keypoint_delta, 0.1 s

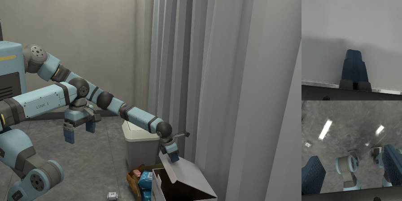R -238 508 1007, 0 100 0, -54 0 -84, 94. L 146 784 1318, 36 93 8, 22 0 -98, 0. Camera 1336, 1 34 94, 100 -4 0

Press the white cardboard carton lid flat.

R500500500 L494542499479507495479507495
